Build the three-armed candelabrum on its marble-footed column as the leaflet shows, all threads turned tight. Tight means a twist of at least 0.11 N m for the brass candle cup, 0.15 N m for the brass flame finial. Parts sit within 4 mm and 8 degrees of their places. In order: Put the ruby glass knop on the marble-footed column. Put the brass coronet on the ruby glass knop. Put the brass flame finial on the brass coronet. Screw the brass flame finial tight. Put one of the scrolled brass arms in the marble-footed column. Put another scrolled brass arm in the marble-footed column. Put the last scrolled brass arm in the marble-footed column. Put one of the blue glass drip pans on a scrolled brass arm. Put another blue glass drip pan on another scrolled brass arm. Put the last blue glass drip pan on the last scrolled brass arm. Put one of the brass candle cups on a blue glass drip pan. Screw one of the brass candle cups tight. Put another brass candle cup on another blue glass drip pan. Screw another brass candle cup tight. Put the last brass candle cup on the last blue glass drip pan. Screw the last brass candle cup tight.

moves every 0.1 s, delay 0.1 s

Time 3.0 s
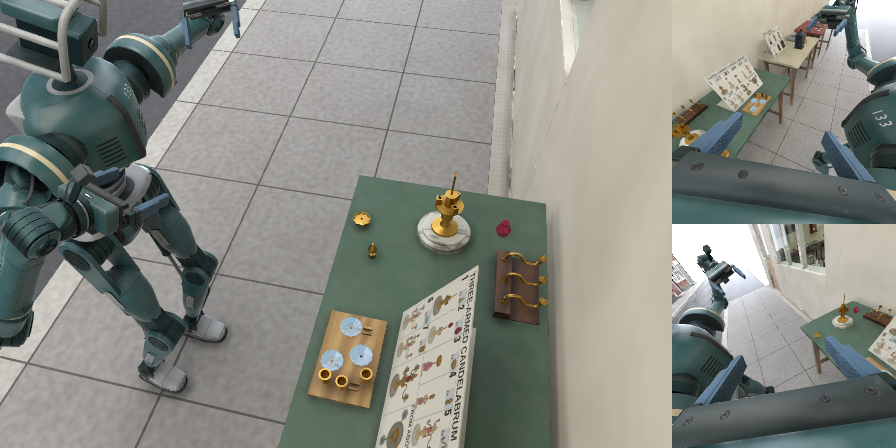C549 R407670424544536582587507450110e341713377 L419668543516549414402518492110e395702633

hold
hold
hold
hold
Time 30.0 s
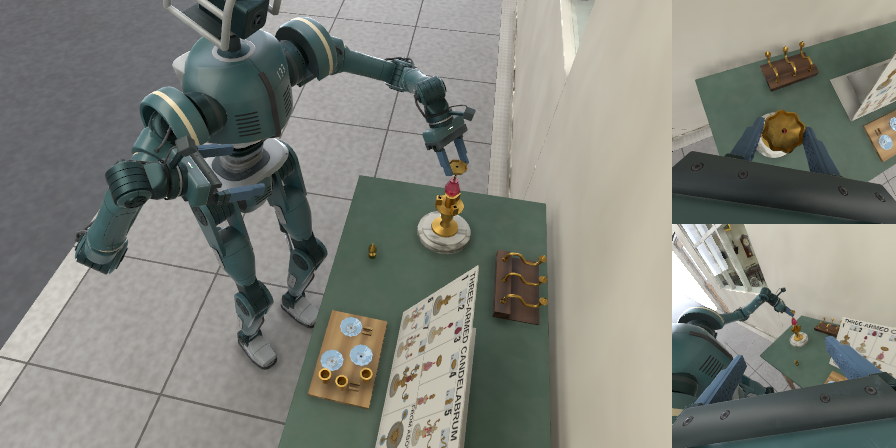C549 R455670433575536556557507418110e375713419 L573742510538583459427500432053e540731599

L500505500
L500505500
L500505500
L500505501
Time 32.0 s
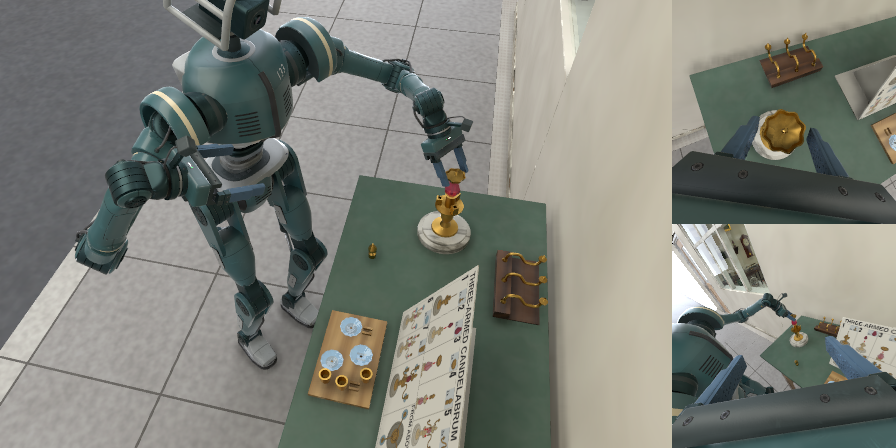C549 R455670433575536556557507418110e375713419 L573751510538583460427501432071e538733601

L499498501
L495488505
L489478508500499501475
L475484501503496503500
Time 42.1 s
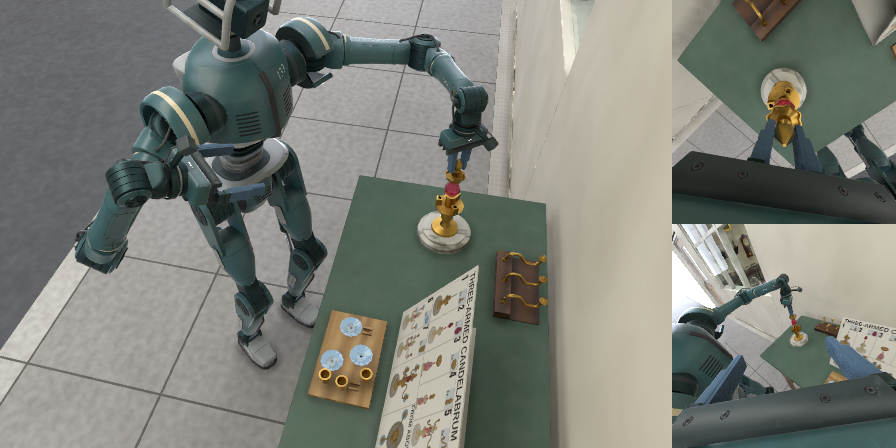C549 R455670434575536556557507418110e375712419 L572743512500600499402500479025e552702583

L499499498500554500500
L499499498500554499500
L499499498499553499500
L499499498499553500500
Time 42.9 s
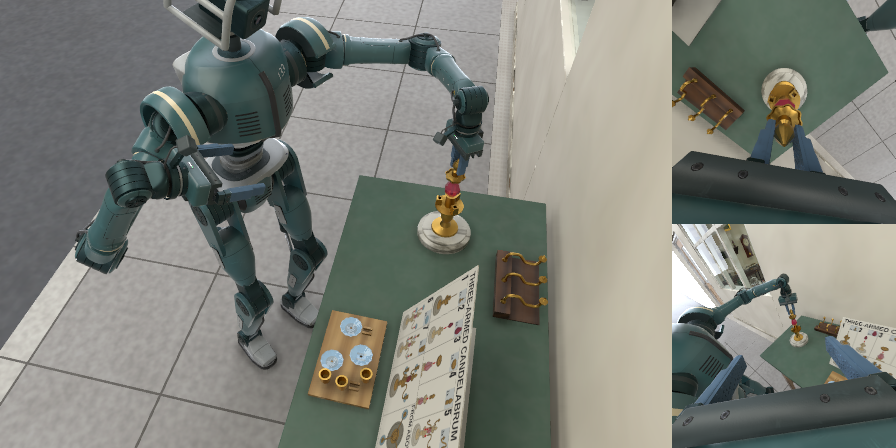C549 R455670434575536556557507418110e375712419 L573743512500600499473501596025e552701583

L498499499500553500500
L498499499500553500500
L498499499500552500500
L498499499500547500500
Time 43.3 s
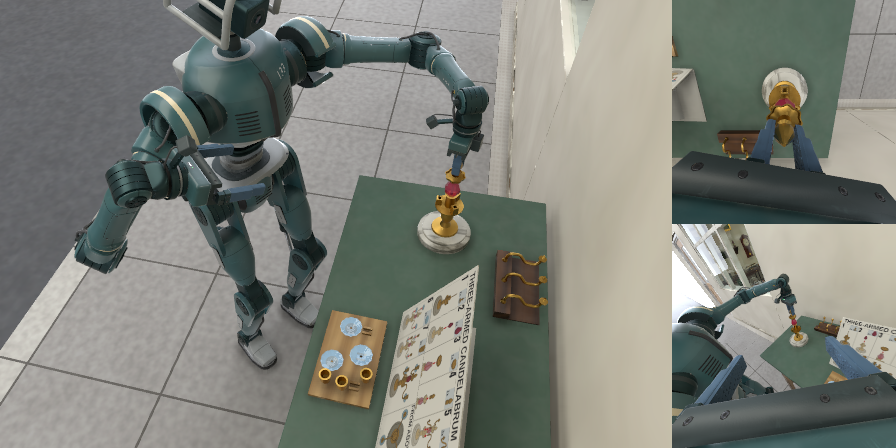C549 R455670433575536556557507418110e375712419 L573743511500600499560501580025e552700583

L498499500500538500500
L498499500500522500500
hold
hold
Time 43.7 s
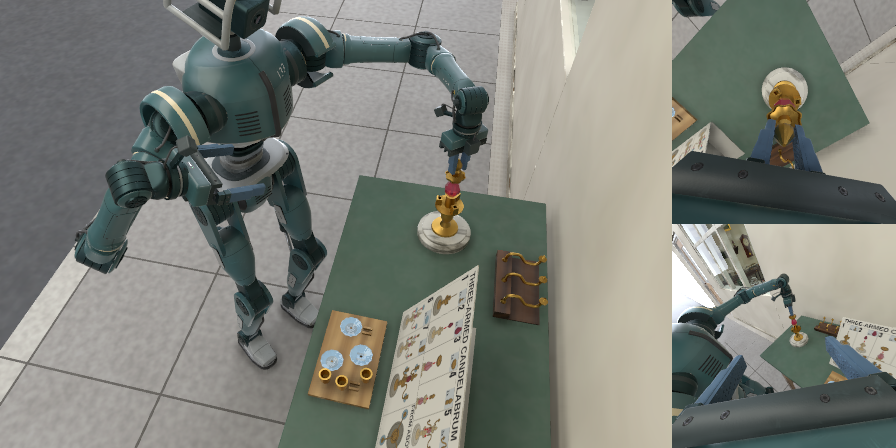C549 R455670433575536556557507418110e375712419 L573743511500600499589501545025e552700583

hold
L499499500500500500500
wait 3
L499499500500483500511
L499499500500466500500
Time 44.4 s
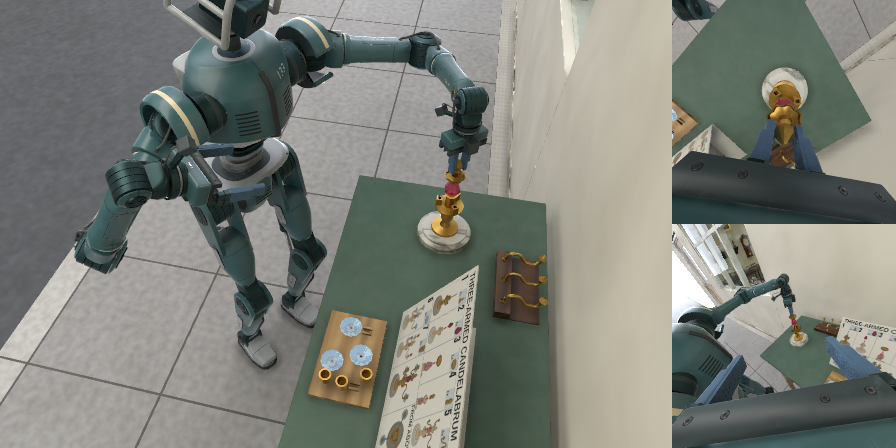C549 R455670433575536556557507418110e375712419 L573743511500600499590501544025e552700583

L499499500500454500500
L500500501500448501500
L500501501500446501500
L500501501501445501500
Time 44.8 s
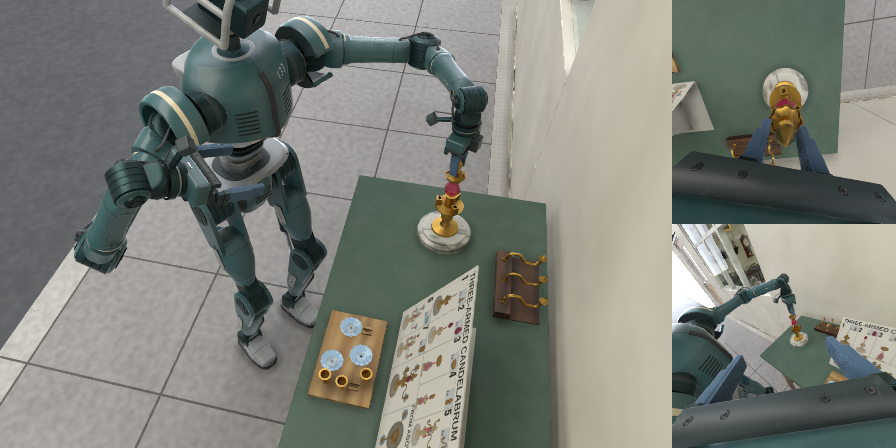C549 R455670433575536556557507418110e375712419 L572743511500600498545501589036e552701583

L500500500500445501500
L500500500500445500500
L500500501500445500500
L500500501500445500500
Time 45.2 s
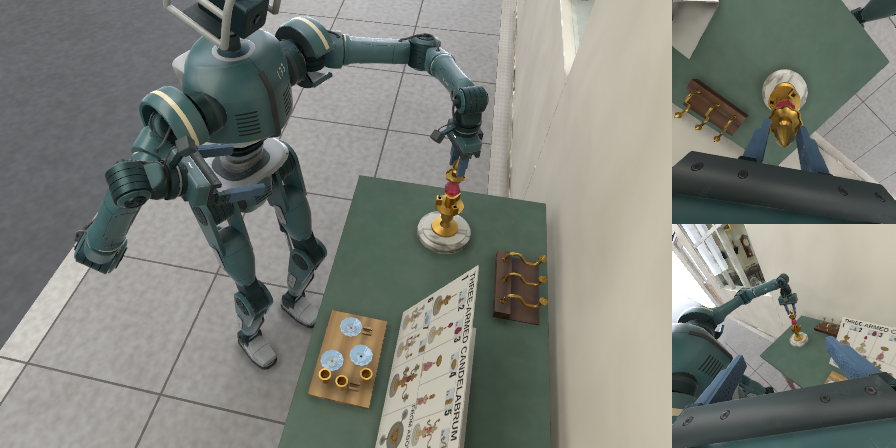C549 R455670433575536556557507418110e375712419 L572743511500600499464501593036e552702583

L500500500500445501500e500498501
L500500500500446501500
L500500500500446500500
L500500500500445500500
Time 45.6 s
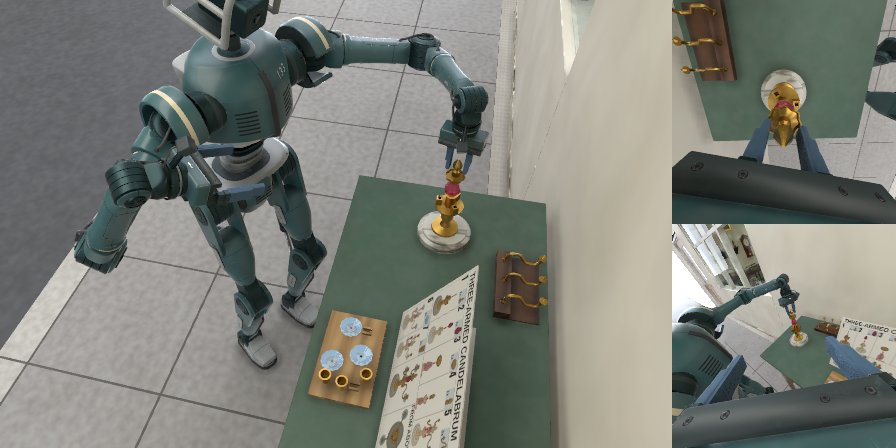C549 R455670433575536556557507418110e375712419 L572743512500600499407500536036e552702583

L500500500500445501500
L499500500500445501500
L499500500500445500500
L499500500501446500500
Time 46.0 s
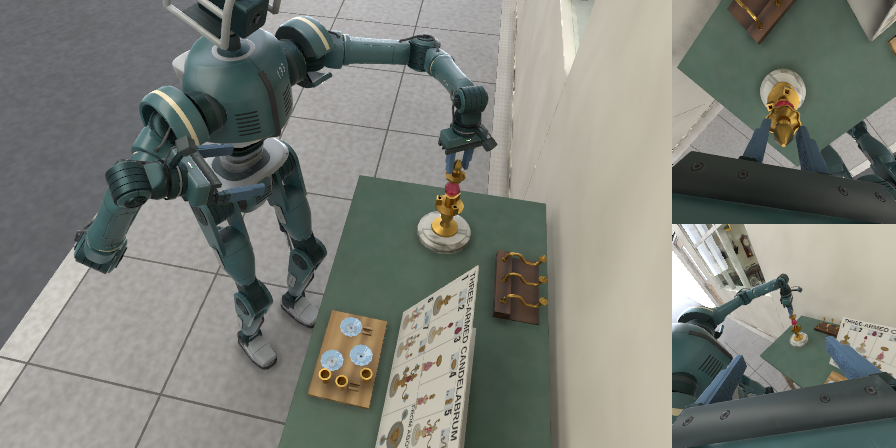C549 R455670433575536556557507418110e375712419 L572743512500600498411499455036e552703583

L500500500500446501500
L500500500500445501500
L500500500500445501500e500499501
L500500499500446500500
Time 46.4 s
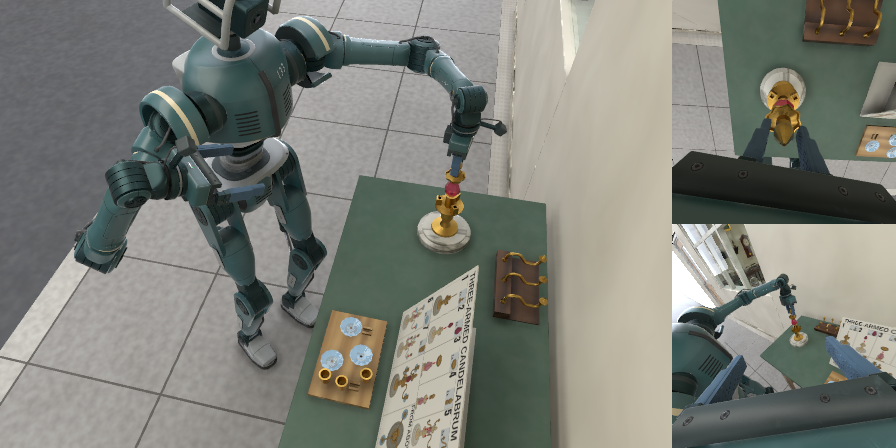C549 R455670434575536556557507418110e375712419 L572743512500600499484499401036e552703583

L500500499501445500500
L500500499500445501500
L500500500500446501500
L500500500500447501500
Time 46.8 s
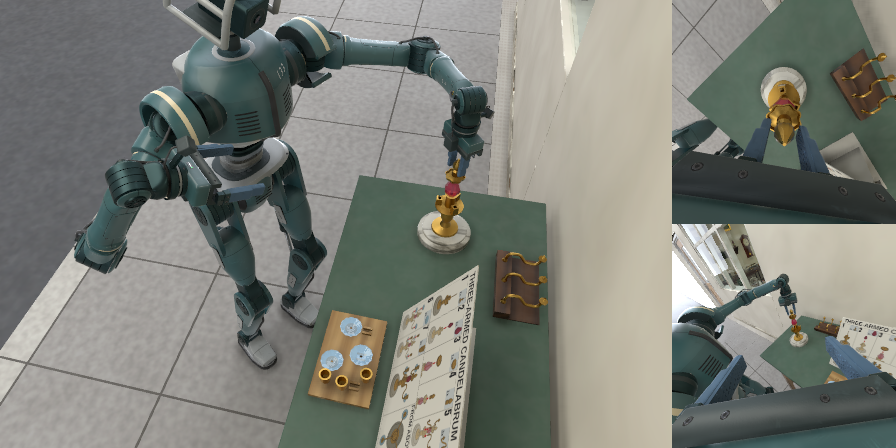C549 R455670433575536556557507418110e375712419 L572743511500600498562499422036e552704582

L500500500500452500500
L500500500501463500483
L500500500500494500500
L500500500500525500500
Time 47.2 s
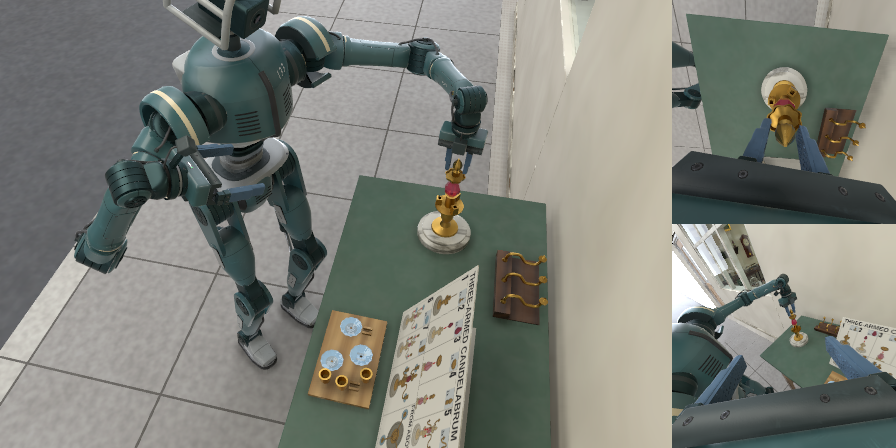C549 R455670433575536556557507418110e375712419 L572743511500600499595500470036e552705582

L500500500500543500500
L499500500500551500500
L499500500500554500500
L499500500500555499500
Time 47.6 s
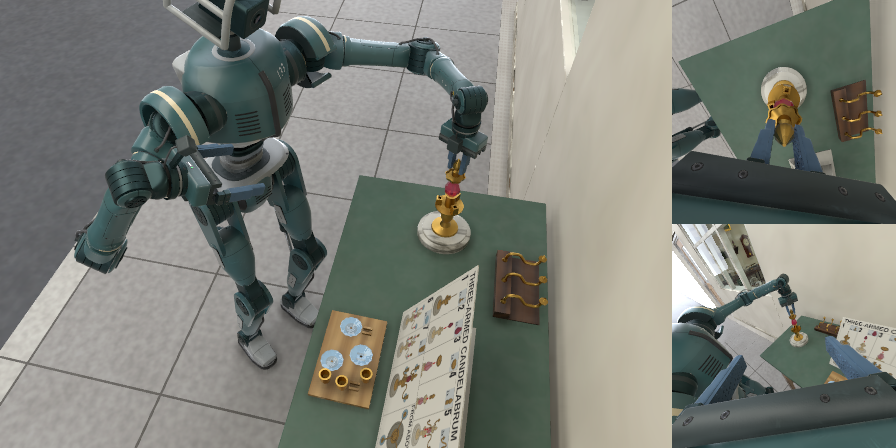C549 R455670434575536556557507418110e375712419 L572743511500600499558499418025e552704582

L499500500500555499490
L500500500500555500500
L500500500500555500500
L500500500499555500500
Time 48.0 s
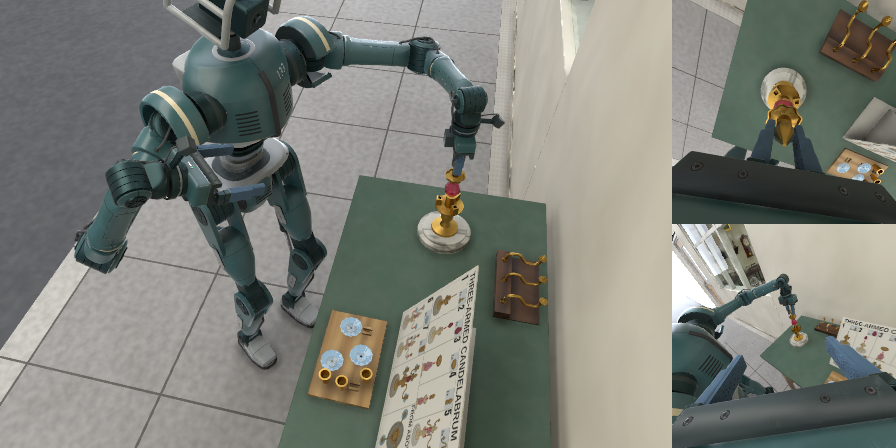C549 R455670434575536556557507418110e375712419 L572743512500600499478499403025e552704583

L500500500499555500500
L500500499500555499500e500496502
L500500499499555499500
L500500499499555500500
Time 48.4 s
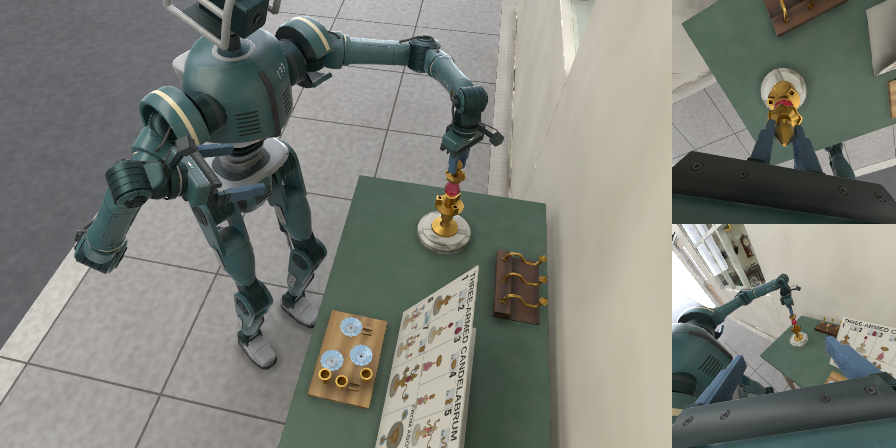C549 R455670434575536556557507418110e375712419 L572743512500600499413500451025e552702583

L500500499500554500500
L499500499500554499500
L499500499500555499500
L499500499500555500500
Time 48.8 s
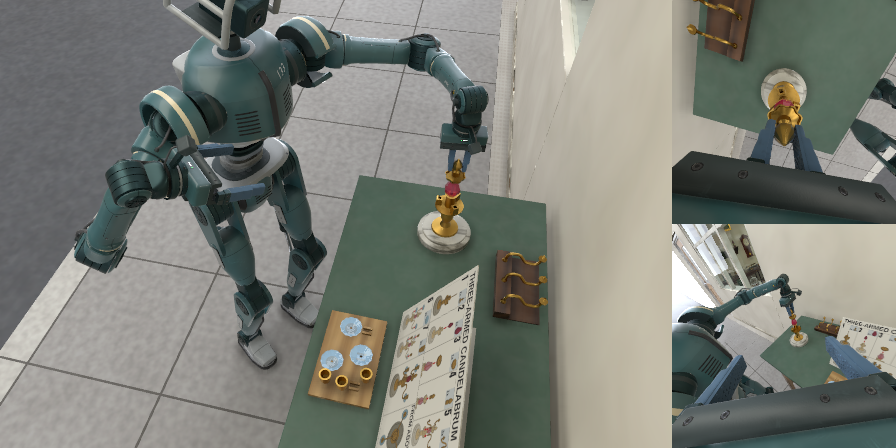C549 R455670434575536556557507418110e375712419 L572743512500600499405500531025e552702583

L499500498500555500500
L499500498499555500500
L499500498499555500500
L498500499500555500500
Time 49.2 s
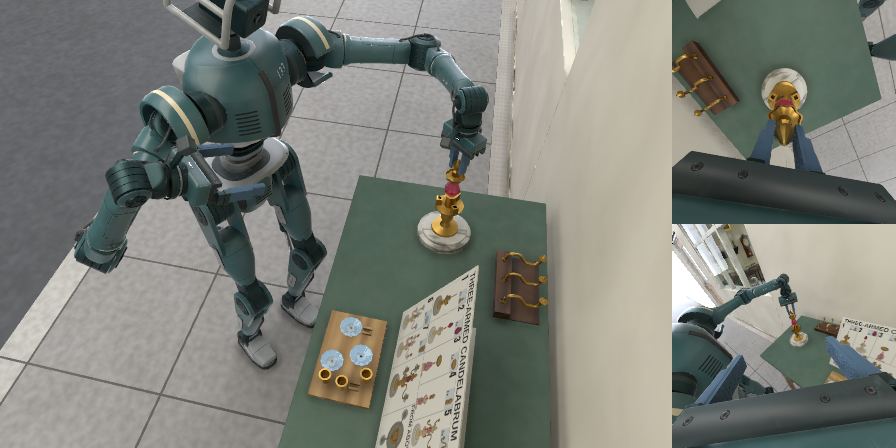C549 R455670434575536556557507418110e375712419 L573743512500600499450501587025e552702583

L498500499500555500500
L498500499499555500500
L498500499499555500500
L498500499500554500500
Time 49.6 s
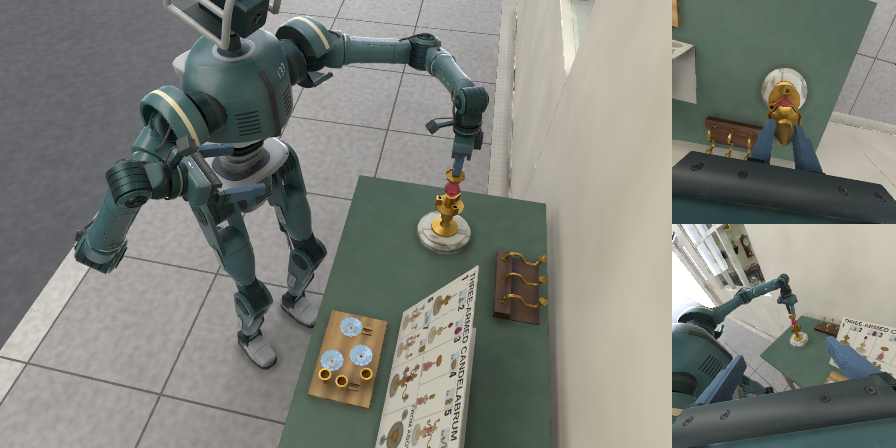C549 R455670433575536556557507418110e375712419 L573743511500600499541501591025e552701583

L498500499500548500500
L498500500500539500500
L498500500500523500500
hold
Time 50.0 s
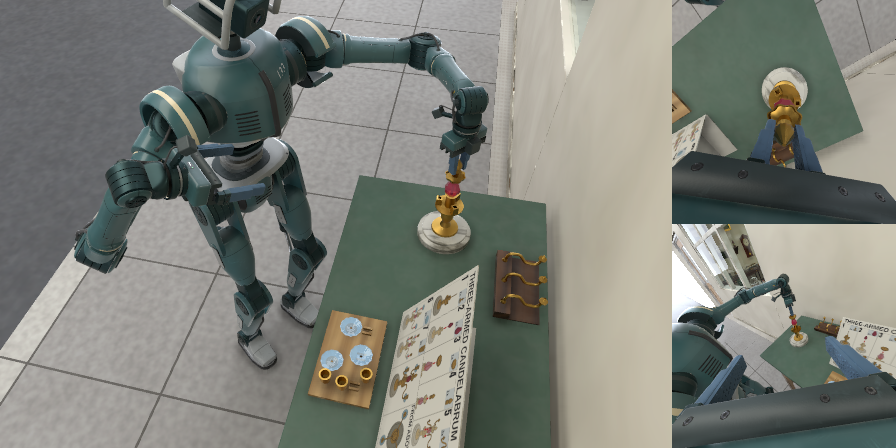C549 R455670434575536556557507418110e375712419 L573743511500600499586501551025e552701583

hold
hold
L500500500500500500500
hold
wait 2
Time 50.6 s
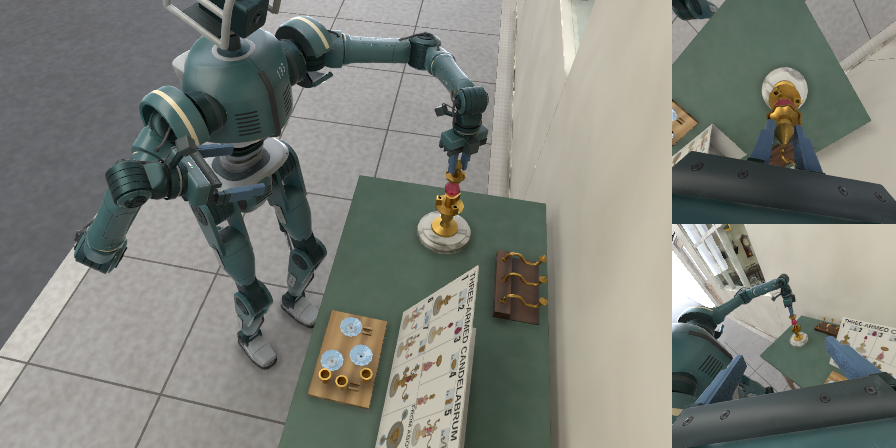C549 R455670434575536556557507418110e375712419 L573743511500600499589501545025e552701583

L499500500500483500511
L499500500500466500500
L499500500500455501500
L500500500500448501500
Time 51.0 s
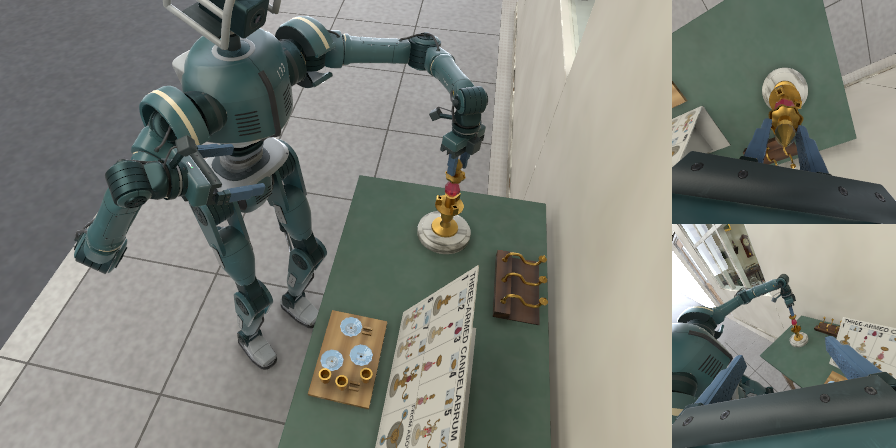C549 R455670433575536556557507418110e375712419 L572743511500600499562501578036e552701583

L500500501500446500500
L500500501500445500500
L500500501500445501500
L500500500500445501500
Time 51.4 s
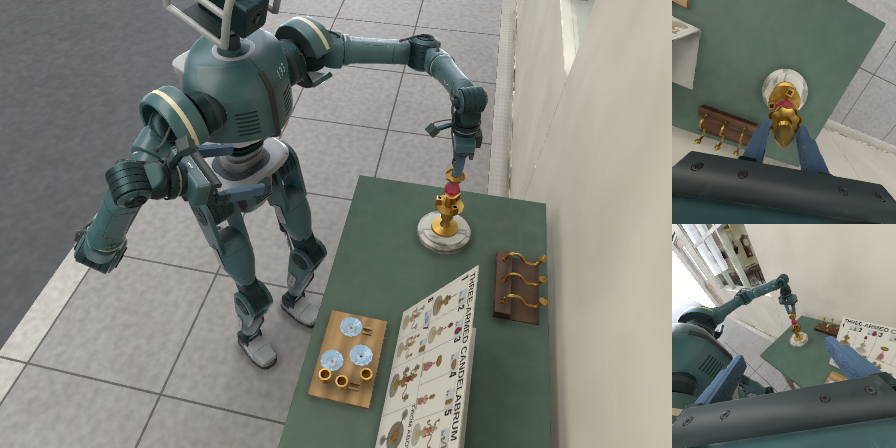C549 R455670433575536556557507418110e375712419 L572743512500600499494501600036e552702583

L500500500500445501500
L500500500500446500500
L500500500501446500500
L500500500500445501500e500498501
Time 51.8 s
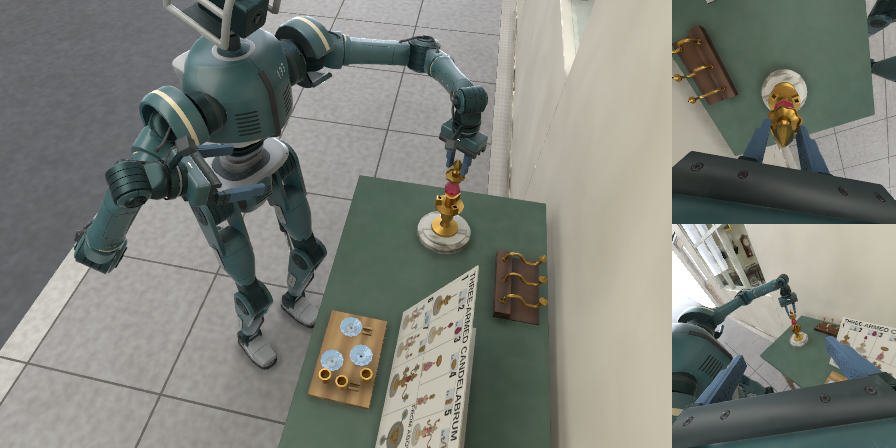C549 R455670434575536556557507418110e375712419 L572743512500600499422501563036e552703583

L500500500500445501500
L500500501500445500500
L499501500500445500500
L499500500500446500500
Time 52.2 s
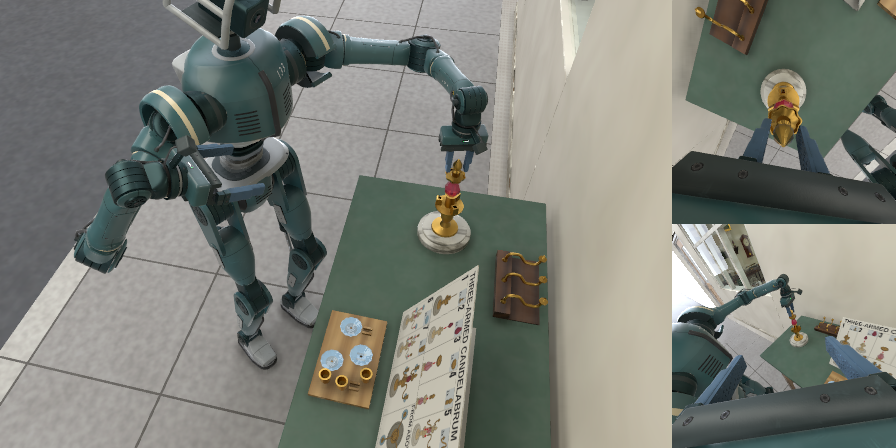C549 R455670434575536556557507418110e374712419 L572743512500600499401500484036e552703583

L500500500500446501500
L500500500500445501500
L500500500500445501500
L499500499500445500500
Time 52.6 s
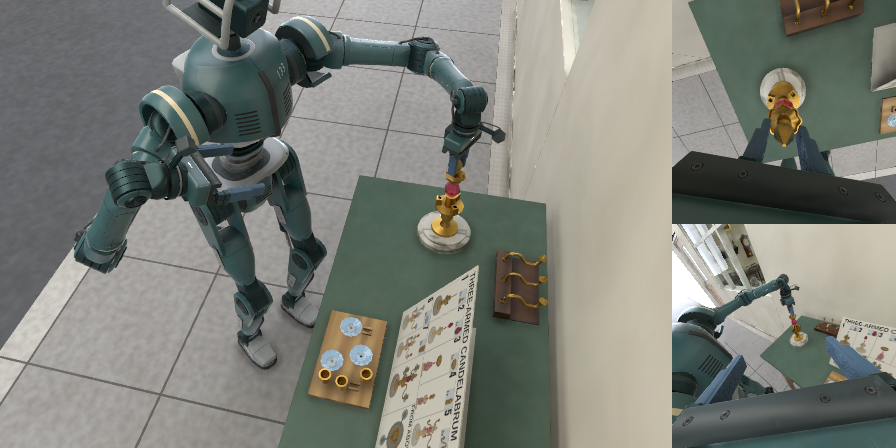C549 R455670433575536556557507418110e374712419 L572743512500600498454498411036e552705583

L499500499501445500500
L500500499501446501500
L501500500500446501500
L500500500500445500500e500499501
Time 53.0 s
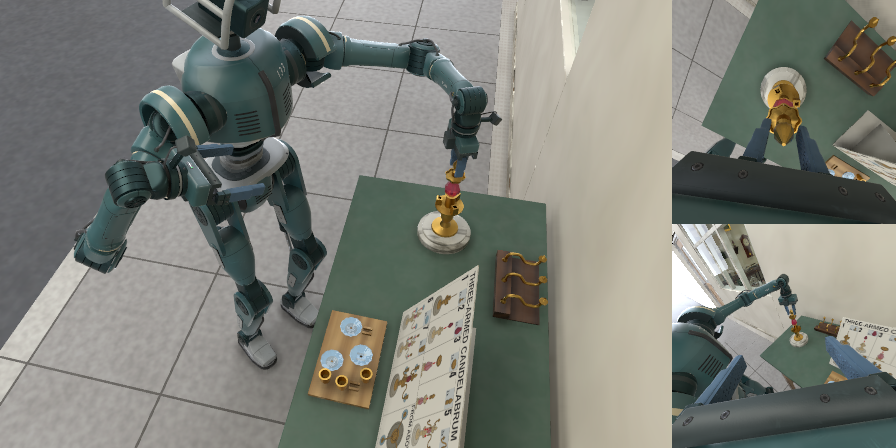C549 R455670433575536556557507418110e374712419 L572743511500600499535499406036e552706582

L500500500500445500500
L500500500500447501500
L500500500500452501500
L500500500501463500483
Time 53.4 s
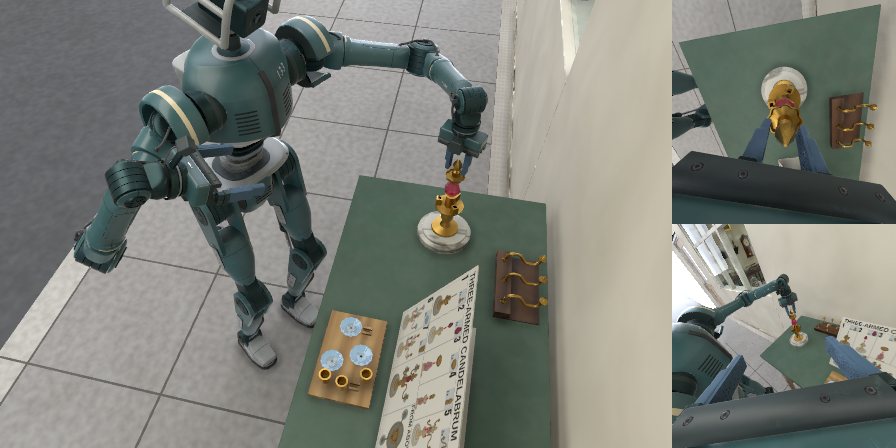C549 R455670433575536556557507418110e374712419 L572743511500600499591500459036e552706582

L500500500500494500500
L500500500500525500500
L499500500500543500500
L499500500500552500500
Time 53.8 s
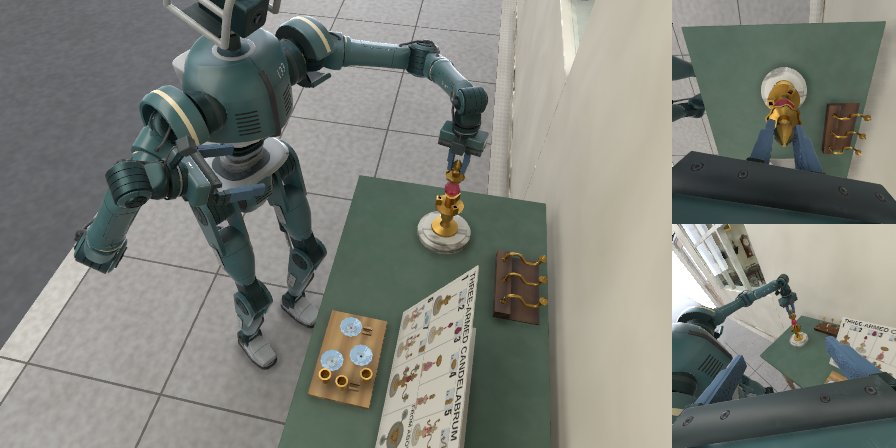C549 R455670433575536556557507418110e374712419 L572743511500600499580499440025e552706582

L499500500500555500500
L499500500500555500490
L499500500500555499500
L499500500499555499500
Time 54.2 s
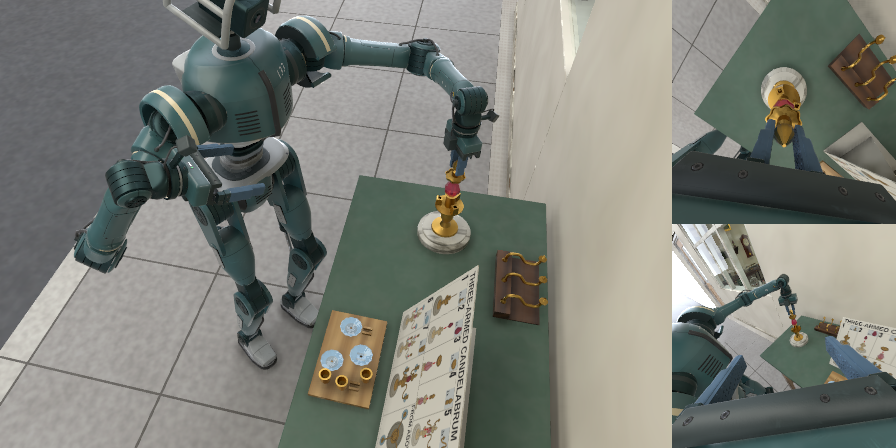C549 R455670434575536556557507418110e374712419 L572743512500600499519499402025e552705582

L499500500499555500500
L499500500500555500500
L499500500500555500500
L500500500499555500500
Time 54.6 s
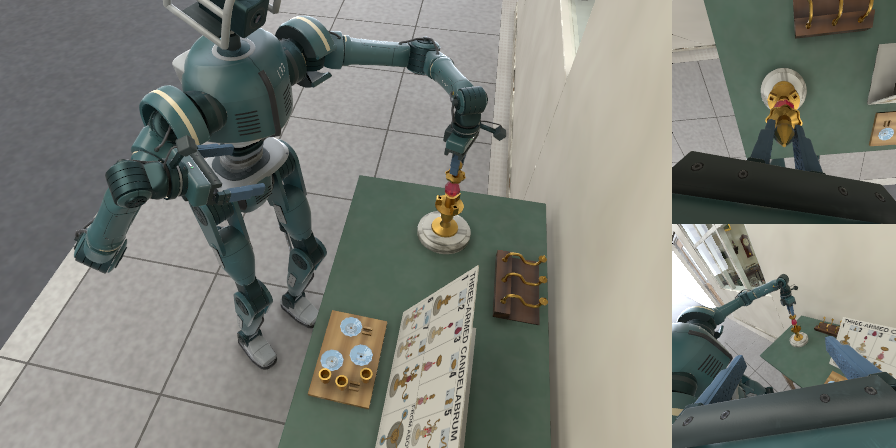C549 R455670434575536556557507418110e374712419 L572743512500600499440499420025e552704583

L500500499499555500500
L500500499500555500500
L499500499500555500500
L499500499499554499500
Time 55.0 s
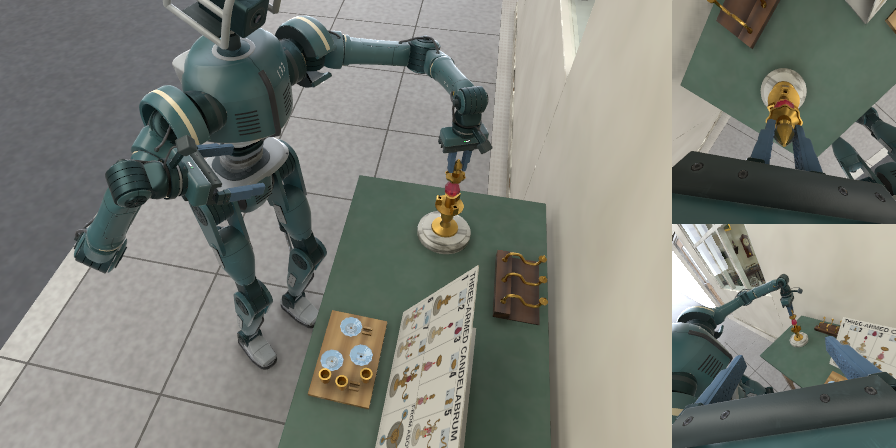C549 R455670434575536556557507418110e374712419 L572743512500600499400500501025e552704583

L499500499499554499500
L499500499500555499500
L499500499500555500500
L499500499500555500500
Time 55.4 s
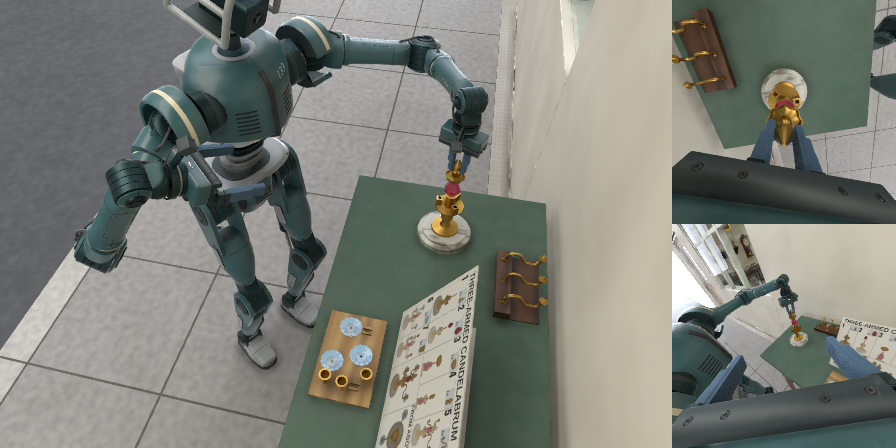C549 R455670434575536556557507418110e374712419 L573743512500600499426501567025e552703583

L499500499500555500500
L499500499499555500500
L498500499499555500500
L498500499500555500500
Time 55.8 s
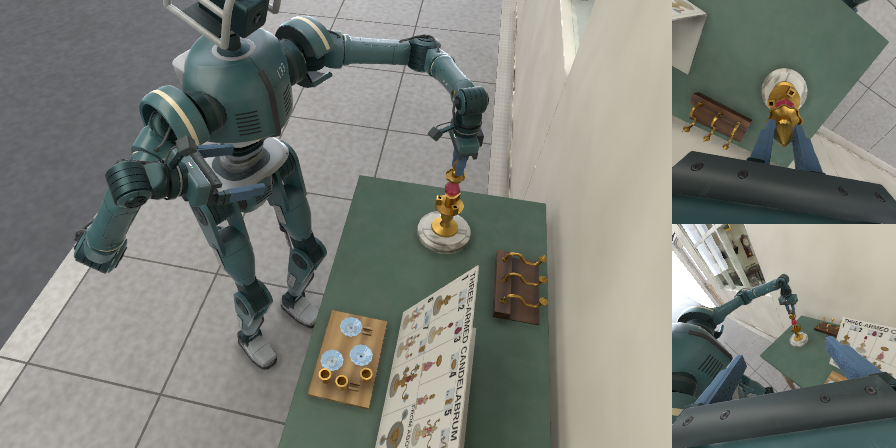C549 R455670433575536556557507418110e374712419 L573743512500600499510501599025e552702583

L498500499500555500500
L498500499500554500500
L498500499500548500500
L498500499500539500500
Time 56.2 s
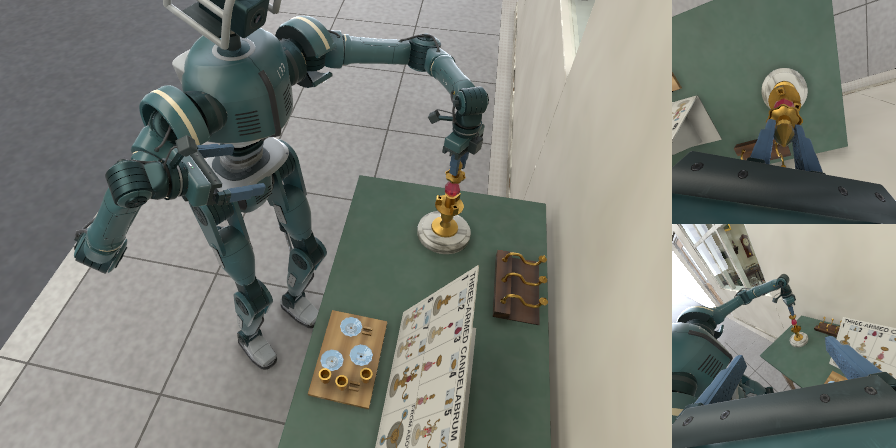C549 R455670434575536556557507418110e374712419 L573743511500600499578501562025e552702583

L498500500500523500500
hold
hold
hold
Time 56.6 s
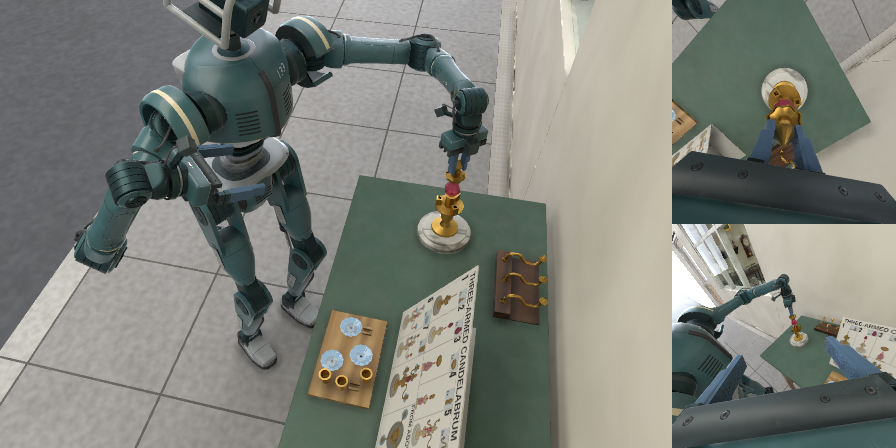C549 R455670433575536556557507418110e374712419 L573743511500600499589501545025e552702583

L499500500500500500500
hold
hold
hold
L500500500500500500500
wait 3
L499500500500482500511
L499500500500465500500
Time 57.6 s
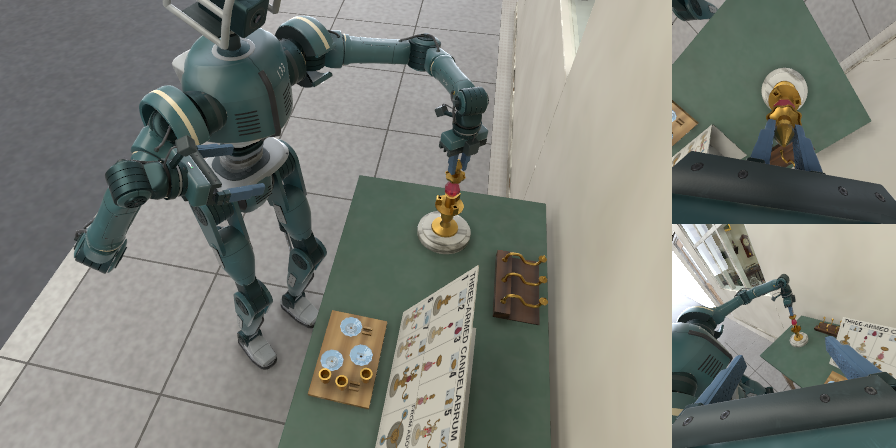C549 R455670434575536556557507418110e374712419 L573743511500600499588501548025e552702583

L500500500500455500500
L500500500500449500500
L500500500500446501500
L500500500500445501500
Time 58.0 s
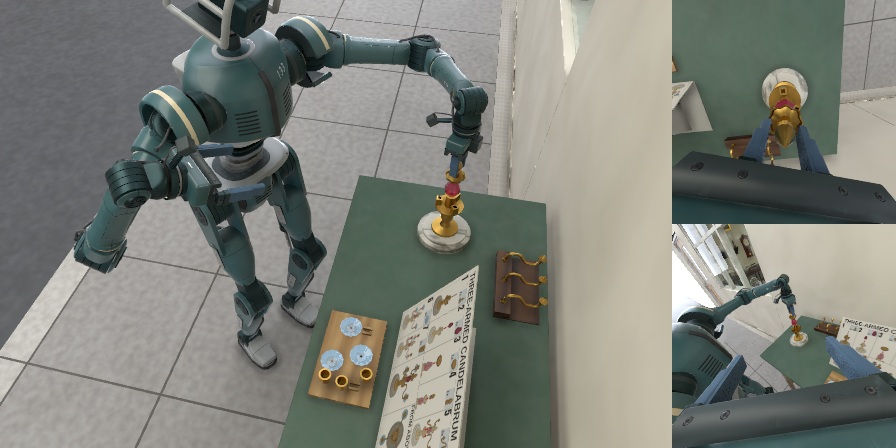C549 R455670433575536556557507418110e374712419 L572743511500600499545501589036e552703583

L500500501500445500500
L500500501500445500500
L500500501500445500500
L500500500500446501500
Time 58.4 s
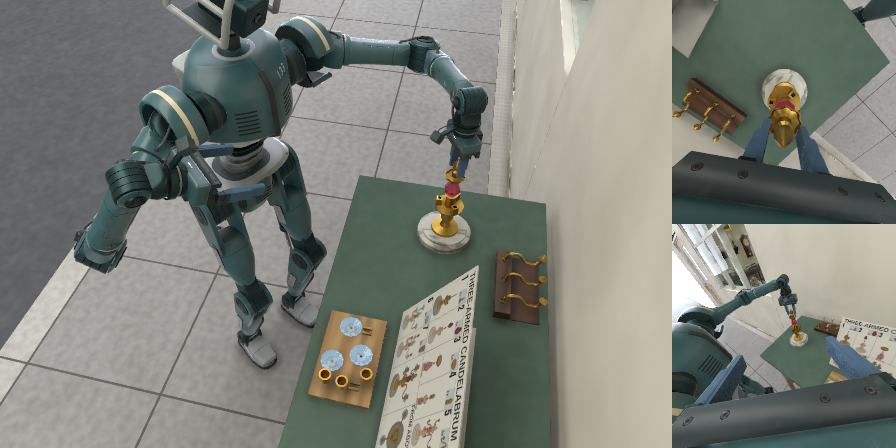C549 R455670433575536556557507418110e374712419 L572743512500600499454501589036e552704583

L500500500500446501500
L500500500500445500500
L499500500500445500500e500499501
L499500500500445501500
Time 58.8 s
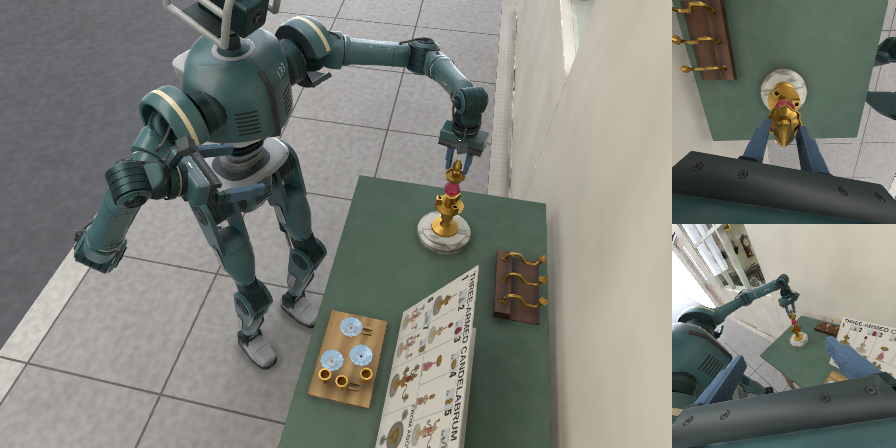C549 R455670433575536556557507418110e374712419 L572743512500600499407500535036e552705583

L500500500500445501500
L500500500500446500500
L500500500500446500500
L499500500500445501500
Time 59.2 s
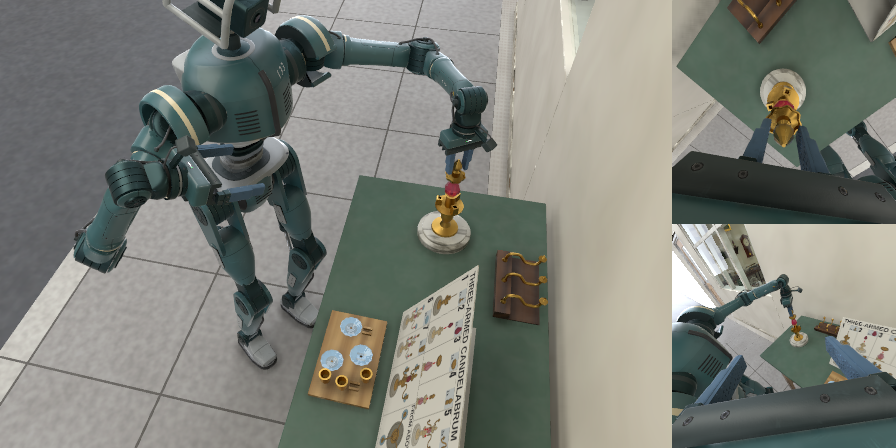C549 R455670433575536556557507418110e374712419 L572743512500600499411499455036e552705583

L499500500501445501500
L500500499501445500500
L500500499500445500500
L500500500500446501500
